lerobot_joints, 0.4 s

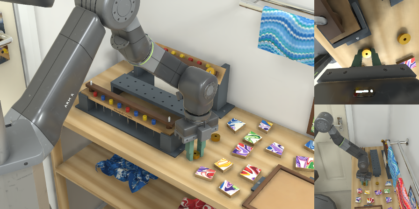R joints 70 56 77 0 47 -75, 192 -548 13, 0 0 -100, 9 -100 0, 24. Torso joints 394. Camera -747 37 944, 73 -37 -57, -44 -90 1
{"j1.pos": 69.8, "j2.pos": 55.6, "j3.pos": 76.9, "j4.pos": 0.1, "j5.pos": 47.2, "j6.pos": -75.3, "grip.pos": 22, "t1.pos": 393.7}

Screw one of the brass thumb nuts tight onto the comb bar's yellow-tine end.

{"j1.pos": 69.8, "j2.pos": 53.6, "j3.pos": 76.7, "j4.pos": 0.1, "j5.pos": 49.5, "j6.pos": -76.8, "grip.pos": 0, "t1.pos": 393.8}
